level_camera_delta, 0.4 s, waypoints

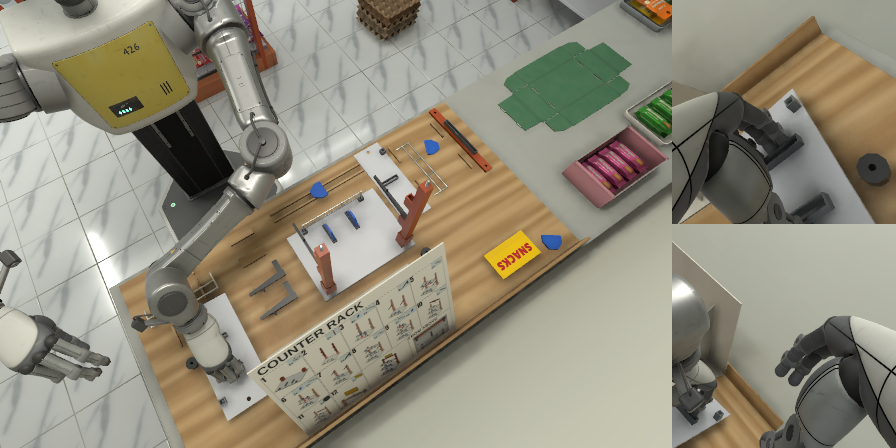R -436 644 27, 40 89 -24, 76 -46 -46, 57, tips 13 14 134, 26 87 136, 6 88 136, -11 44 72. L -282 866 38, -1 100 2, -54 -2 84, 78, tips 11 -4 134, 25 -98 135, 7 -98 136, -11 -94 131. Base. Camera 1701, -2 92 38, 100 2 0

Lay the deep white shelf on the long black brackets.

R500499501501499500499t500500500i500500500m501501500r500500499 L506443551500517500485t502463496i498521499m500512499r500501501 B500500500
